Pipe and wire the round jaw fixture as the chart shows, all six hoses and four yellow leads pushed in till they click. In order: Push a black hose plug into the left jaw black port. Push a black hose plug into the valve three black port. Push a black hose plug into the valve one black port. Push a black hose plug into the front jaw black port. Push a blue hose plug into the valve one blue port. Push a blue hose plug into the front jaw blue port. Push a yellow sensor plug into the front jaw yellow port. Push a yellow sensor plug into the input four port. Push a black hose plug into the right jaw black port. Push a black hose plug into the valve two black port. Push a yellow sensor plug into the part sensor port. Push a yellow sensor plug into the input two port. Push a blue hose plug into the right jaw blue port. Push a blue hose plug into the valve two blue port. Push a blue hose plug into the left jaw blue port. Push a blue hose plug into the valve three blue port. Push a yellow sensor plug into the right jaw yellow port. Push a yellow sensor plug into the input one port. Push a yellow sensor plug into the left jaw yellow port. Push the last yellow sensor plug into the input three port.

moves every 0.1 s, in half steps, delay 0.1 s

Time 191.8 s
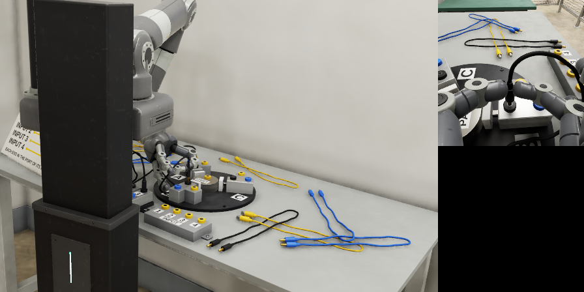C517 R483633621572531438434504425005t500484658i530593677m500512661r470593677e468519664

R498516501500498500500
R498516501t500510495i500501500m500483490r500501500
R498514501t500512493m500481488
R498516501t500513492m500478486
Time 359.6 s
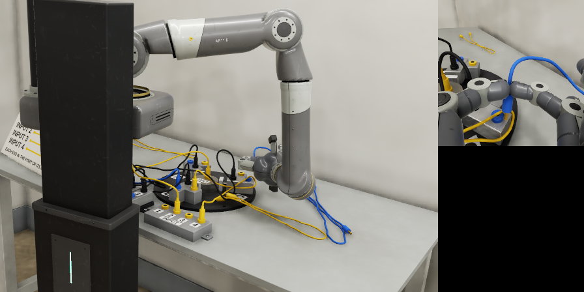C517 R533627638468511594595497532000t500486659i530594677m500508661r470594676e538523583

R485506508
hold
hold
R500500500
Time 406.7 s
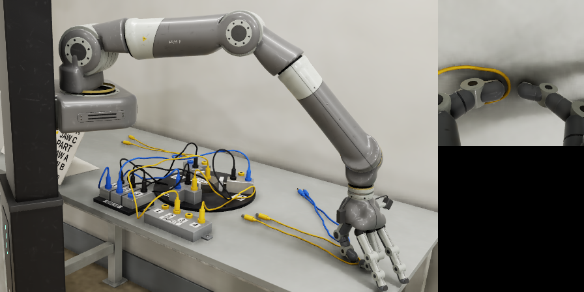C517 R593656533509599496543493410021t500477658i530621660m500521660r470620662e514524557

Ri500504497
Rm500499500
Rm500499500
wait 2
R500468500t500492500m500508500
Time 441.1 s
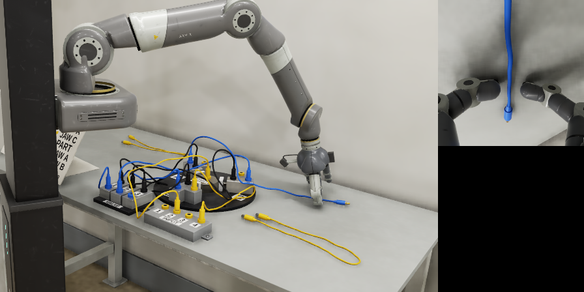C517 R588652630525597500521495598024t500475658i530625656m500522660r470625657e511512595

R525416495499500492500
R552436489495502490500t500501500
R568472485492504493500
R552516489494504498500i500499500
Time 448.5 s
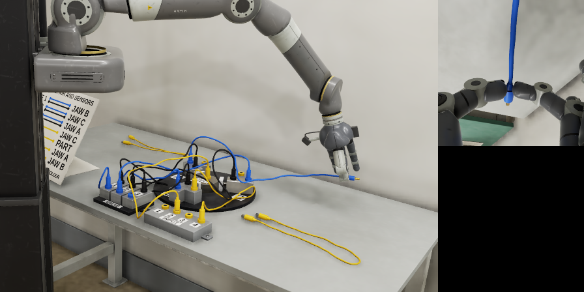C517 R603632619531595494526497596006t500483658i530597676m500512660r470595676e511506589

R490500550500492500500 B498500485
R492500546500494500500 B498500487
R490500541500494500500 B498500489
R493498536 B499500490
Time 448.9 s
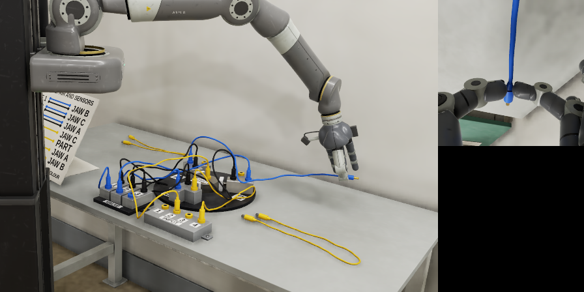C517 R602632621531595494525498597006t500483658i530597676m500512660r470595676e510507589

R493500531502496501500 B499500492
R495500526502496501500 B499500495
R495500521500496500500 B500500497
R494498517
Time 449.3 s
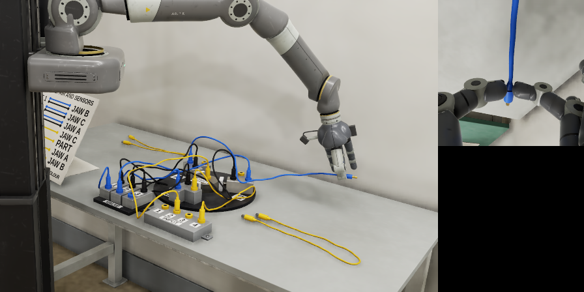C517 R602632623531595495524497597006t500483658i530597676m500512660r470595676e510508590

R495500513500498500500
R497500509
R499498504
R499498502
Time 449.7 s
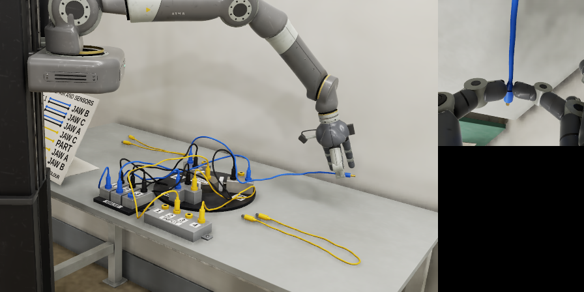C517 R601632626531595495523497597006t500483658i530597676m500512660r470595676e509508591

hold
R500500500
hold
hold
R483470494501500503500
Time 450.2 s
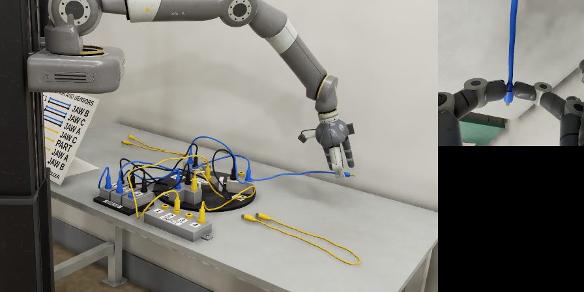C517 R601632626531595495523497597006t500483658i530597676m500512660r470595676e509508591

R463440485502502505500
R435428473505502510500i500499500m500485492
R407434463507504515500t500511494m500483490
R394442457509504518500t500513492i500499500m500480487
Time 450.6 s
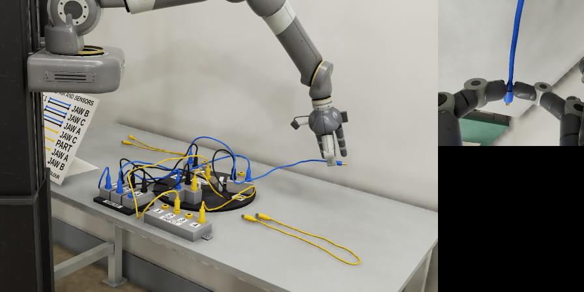C517 R587619621525597498525495597006t500483658i530596676m500512660r470595676e506487583

R388448457508504520500t500515491i500499500m500478485
R386454456507504522500t500516490m500475483
R383460458509504522500t500518488m500473481
R380466461511506523500
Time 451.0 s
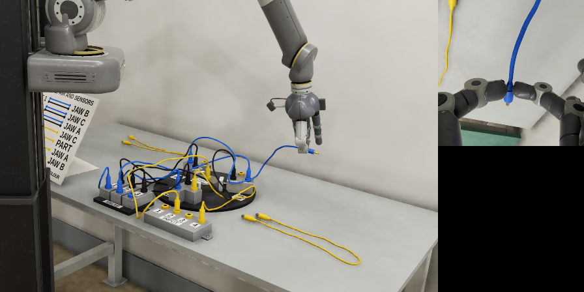C517 R562608612513599504529492595005t500483658i530595676m500512661r470595676e499467569

R380468463512508525500
R378472468514508526500
R376476472516510527500
R376480474518510527500
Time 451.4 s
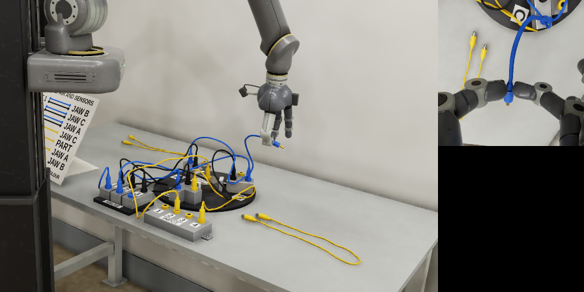C517 R535602605497599515537487592005t500483658i530595676m500512661r470595676e490457554

R374482478520510528500e466492408
R371486481522512529500e466508391
R372492485524514529500e467526381
R370496489526514530500e465542376
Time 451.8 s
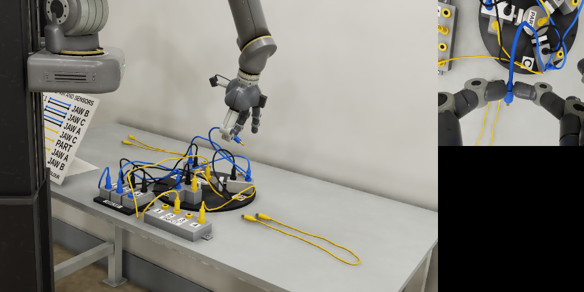C517 R507599601481593531548482586005t500483658i530595676m500512661r470595676e482457533

R372498492528514529500e459554374
R372504492530518529500e453568372
R372510490531520532500e448584374
R375520488532524535500e439604375
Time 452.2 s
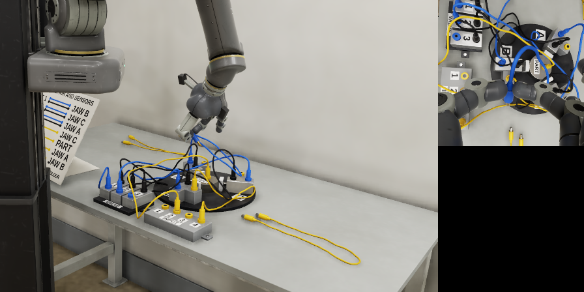C517 R479599600468579553563476574005t500483658i530595676m500512661r470595676e471470506

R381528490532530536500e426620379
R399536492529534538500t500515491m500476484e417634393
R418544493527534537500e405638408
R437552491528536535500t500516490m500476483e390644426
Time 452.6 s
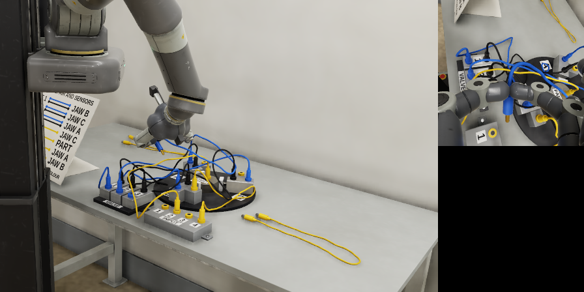C517 R456607598467555577585482550000t500486657i530595676m500507659r470595676e452498482

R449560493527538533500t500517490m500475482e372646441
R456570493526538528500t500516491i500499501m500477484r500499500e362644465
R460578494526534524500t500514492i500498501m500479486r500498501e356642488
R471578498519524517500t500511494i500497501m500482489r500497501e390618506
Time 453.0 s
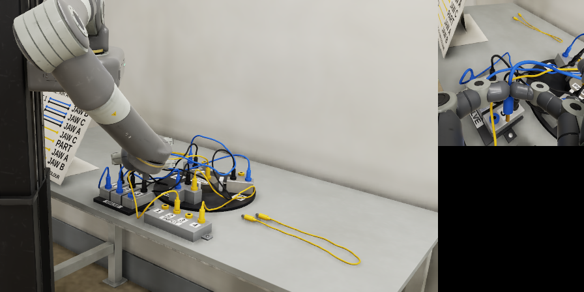C517 R447621597482530594598494520000t500487658i530594677m500508660r470594677e421531474

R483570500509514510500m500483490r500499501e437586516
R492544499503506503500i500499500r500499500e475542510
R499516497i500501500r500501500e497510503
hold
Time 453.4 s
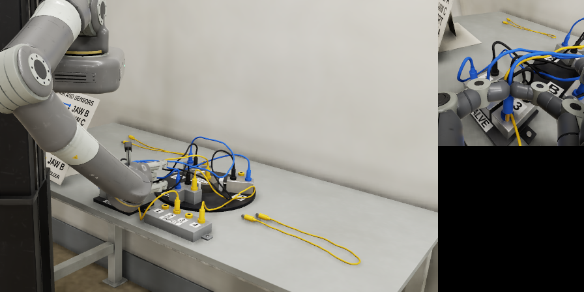C517 R444631597488524596599497513000t500487658i530592677m500508660r470592677e412543477

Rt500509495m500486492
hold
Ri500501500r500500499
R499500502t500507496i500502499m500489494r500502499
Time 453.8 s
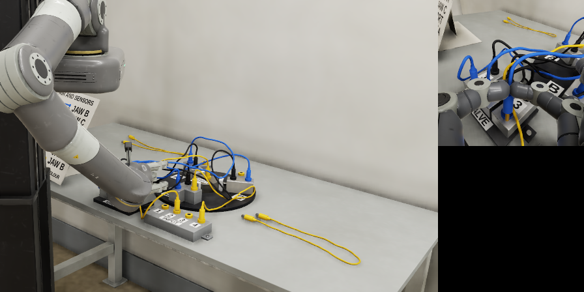C517 R444631597487524596599497514000t500486658i530594677m500508660r470593677e412543476

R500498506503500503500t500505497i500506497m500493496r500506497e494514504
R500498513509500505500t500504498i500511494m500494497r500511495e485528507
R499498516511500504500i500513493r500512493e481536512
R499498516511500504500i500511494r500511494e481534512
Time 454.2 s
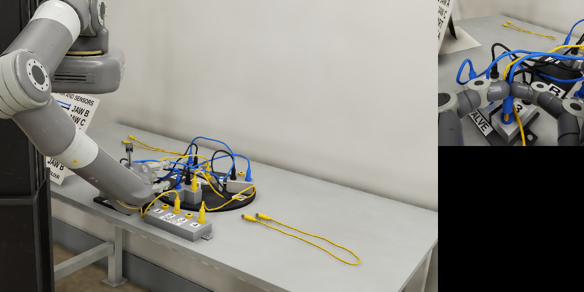C517 R444631600487519597599499513000t500486659i530603672m500508661r470603672e410548478

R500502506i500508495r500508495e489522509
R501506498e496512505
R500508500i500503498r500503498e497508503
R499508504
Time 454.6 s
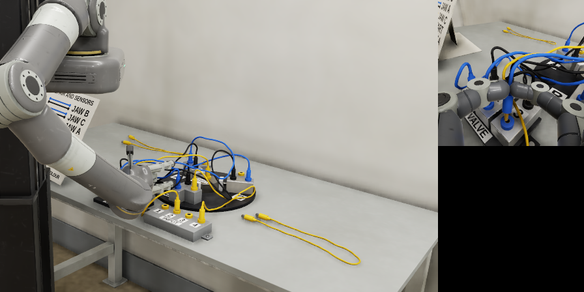C517 R444632600487516598599500513000t500486659i530611667m500508661r470611668e408551479

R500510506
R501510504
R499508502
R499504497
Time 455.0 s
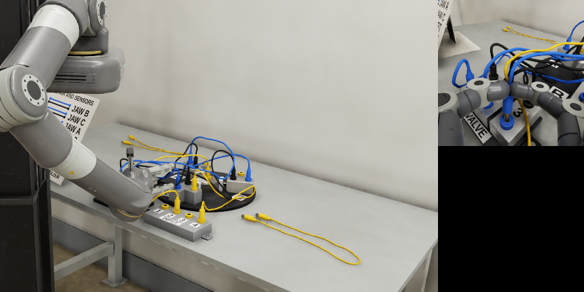C517 R444634601487516598599500513000t500486659i530612667m500508661r470612667e408553480

R501502492
R503502486
R502502482i500501499r500501499e489498501
R503504480m500493496e484502503
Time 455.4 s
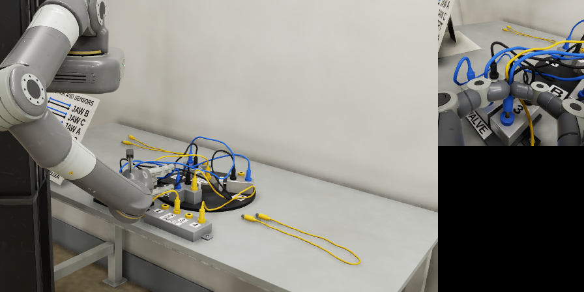C517 R444633599487516598599500514000t500486659i530612667m500508661r470612667e407552480

R502506482500500500500t500505497m500492496e489502502
R503508486m500491495e493504502
R503510491t500506496i500500501m500490494
R502512494t500507496m500489494
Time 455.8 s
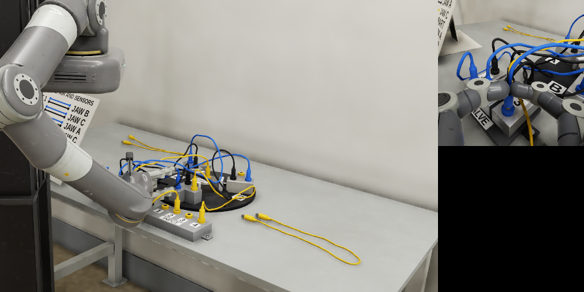C517 R445635596487515598599500514000t500486659i530614666m500509661r470613666e405553480

R501514496t500507495m500489493
R501514496t500508495i500502498m500488493r500499501
R501512496i500504497m500487492
R501510498
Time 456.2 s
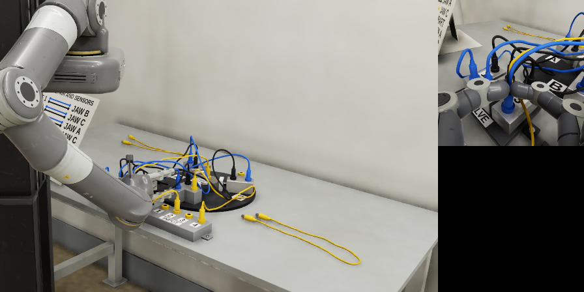C517 R445636596487515598599500514000t500486659i530615665m500509661r470612667e405554481

Rt500509494i500499501m500485491r500498501
Rt500510494i500499501r500498501
R501506496m500484490r500498502
R501508496
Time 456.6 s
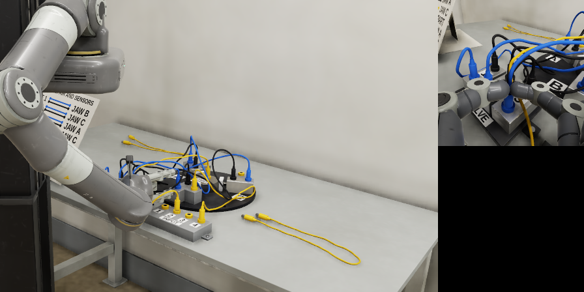C517 R445636596487515598599500514000t500486659i530616665m500509661r470610668e405554481

Rt500511493i500499500m500483489r500497502
R501508496t500512492m500482488r500500499
hold
Ri500502499m500481487r500498501
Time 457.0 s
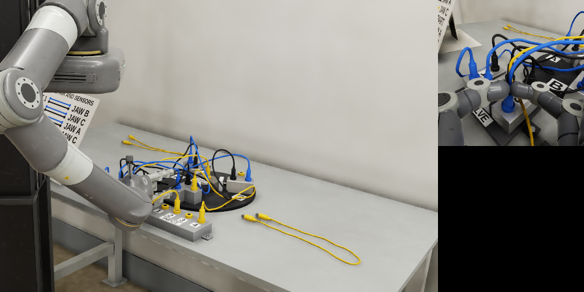C517 R445636596487515598599500514000t500486659i530610669m500509661r470609669e406554481

hold
Rt500513491i500505497m500480486r500495503
R501506496t500509493i500504497m500486490r500502499
R501502496t500499498i500507495m500500496r500511492
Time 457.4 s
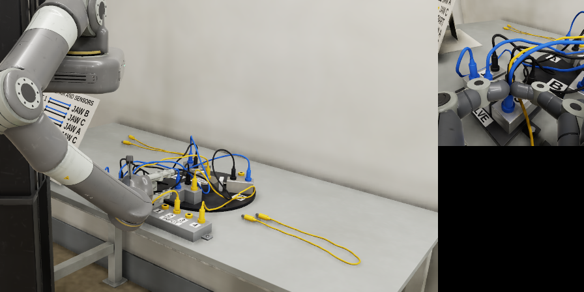C517 R445636596487515598599500514000t500486659i530615666m500509661r470606670e406554481

R501500496t500491500i500505496m500511498r500516489
Rt500490499i500505496m500513499r500514489
Rt500491500i500505496m500513501r500509493
Rt500496499i500505495m500506501
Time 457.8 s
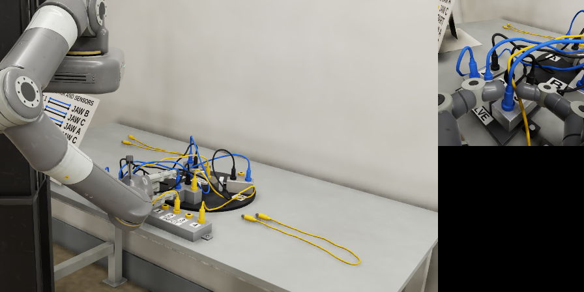C517 R445636596487516598599500514019t500478658i530620661m500520660r470622659e406554481

Ri500505496
R501500498i500505496
R503490480i500503497e481492500
R506476458i500503497e461480497
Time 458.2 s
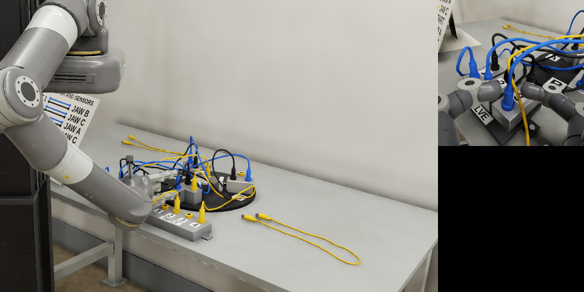C517 R445635594487516598599500513023t500476657i530623658m500522660r470624657e404553480

R508460446498498499500e460466493
R513446445494496498500e469450487
R525424447486490493500e496416475
R537404447474484485500e524378468
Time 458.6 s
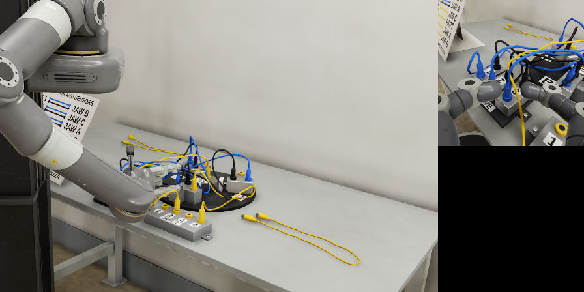C517 R448623582484523596599498517023t500476657i530624657m500522660r470624657e398540477

R547400451465478477500e541358472
R549404456460476474500
R550414465461474472500e550356496
R550424471464474470500e547372510
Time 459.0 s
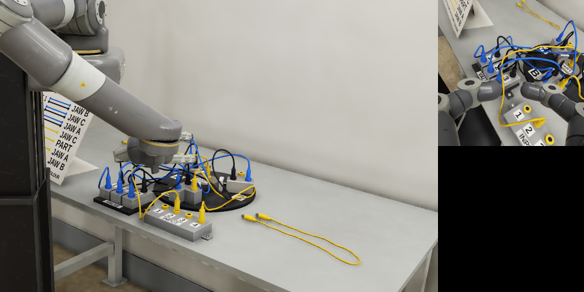C517 R459603571475554581592488536023t500476657i530624657m500522660r470624657e408507473

R552440478468470470500e563374520
R551454486470466471500e577386529
R553468495474464472500e586398540
R551478501478460473500e585418542
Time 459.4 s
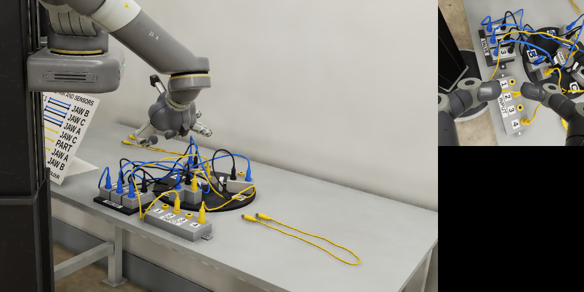C517 R470593567472576558576480562023t500476657i530624657m500522660r470624657e425481480

R550486502480458472500
R549492506482456473500
R547498510484454473500
R549502513486452472500e558492522
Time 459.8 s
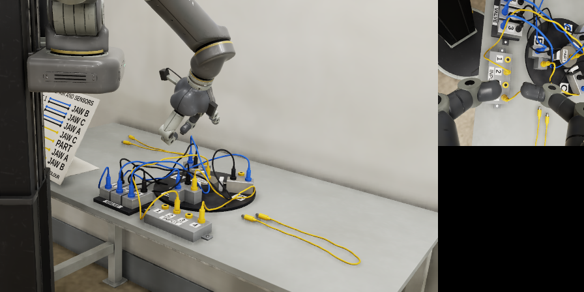C517 R481591568473589537546478586023t500476657i530624657m500522660r470624657e441472488

R545508516490452473500
R543512517492452474500
R545514518495452473500e544514513
R546514520498452474500e537524504
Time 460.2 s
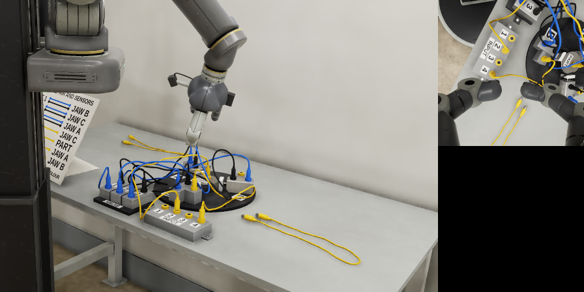C517 R491594571481596522506479598023t500476657i530625657m500522660r470624657e452474491

R542516519500452475500e534530501
R542520519502450475500e530536498
R541522521504450476500e525544494
R542522519506450477500e518548489
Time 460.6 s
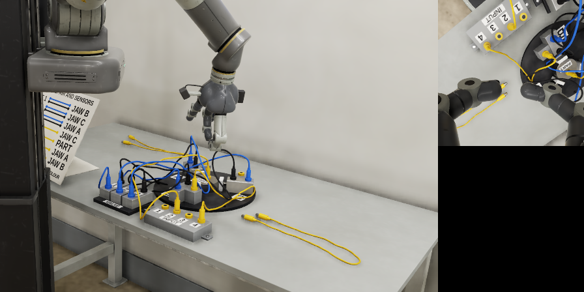C517 R501598576490598518465480591023t500476657i530625657m500522660r470624657e460482491

R543522517507450479500e515556486
R540522518508448482500e515566486
R540524518510448482500e510568484
R541524516512450485500e511568491
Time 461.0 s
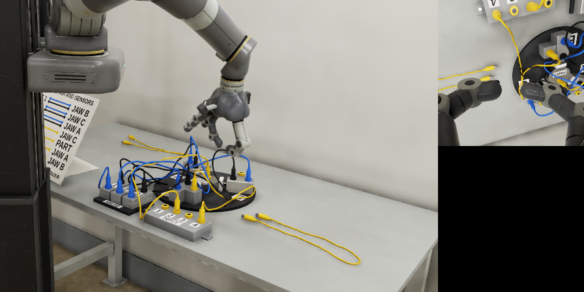C517 R510603580496597522429482568023t500476657i530625657m500522660r470624657e463496488

R540526514511448487500e514570496
R539528516511446487500e512572496
R539528516510448489500e518568504
R540528514510448491500e523568512
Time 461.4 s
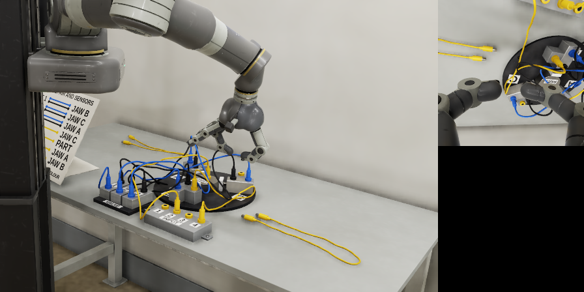C517 R519609583494596529407485532023t500476657i530625657m500522660r470624657e467512488

R538532513509446493500e526566517
R538532513508446494500e530560523
R537534511506446496500e538552532
R535536510502446494500e542542538
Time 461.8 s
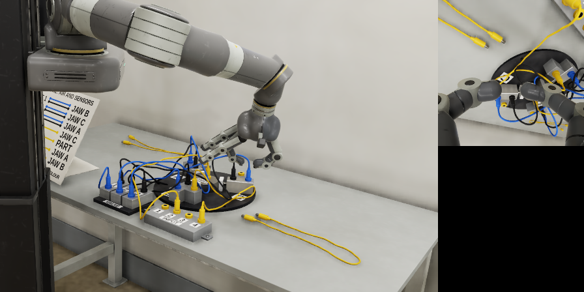C517 R527616586485594530401488490023t500476657i530625657m500522660r470624657e474525494

R535536510503446492500e539540539
R535538510503446492500e538542543
R535542508502446494500e539542547
R535546508502446494500e536540548
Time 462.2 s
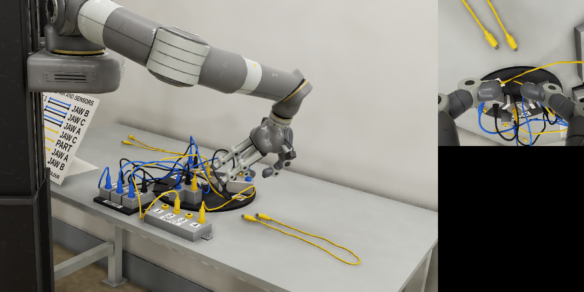C517 R535625587477594524414492449023t500476657i530625657m500522660r470624657e483535503

R535554510502446494500e533544552
R533560509502448494500e530548555
R525564507504460495500
R516562503501474496500
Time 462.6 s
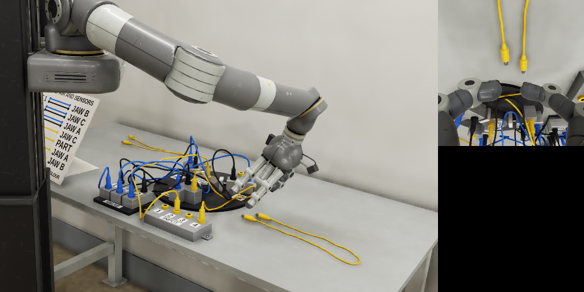C517 R542638589472594517439496420023t500476657i530625657m500522660r470624657e490545515

R508540501499488496500e512510521
hold
R501500498501500498500
hold
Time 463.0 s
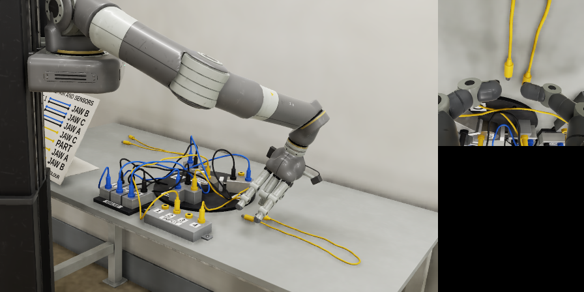C517 R543643589472595516444497417023t500476657i530625657m500522660r470624657e491546517

hold
R499520504e506498506
R499542504500502500500e510500514
R499552502e507510517
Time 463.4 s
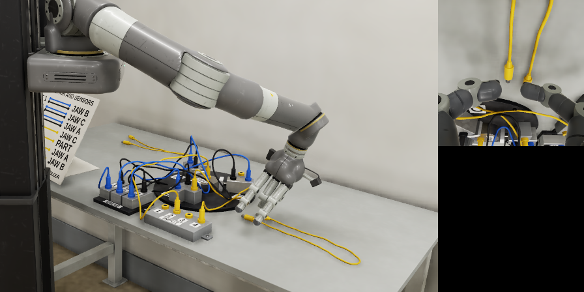C517 R543648590472595516444497417023t500476657i530625657m500522660r470624657e492546519

R500548500e506510515
R499538502499502497500e506504513
R500526500e506500508
R500512500e503498503
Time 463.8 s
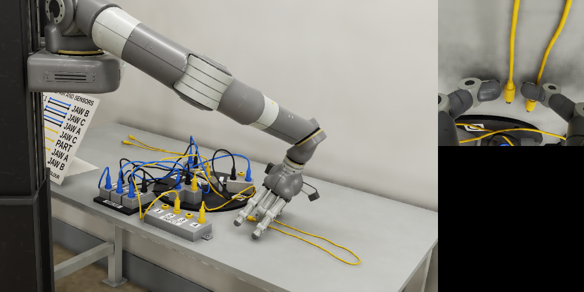C517 R543656590473595516443497418022t500476657i530625656m500522660r470624657e493548522

R499504497500500500500t500500501
Rt500504501m500495500
hold
Rm500495500
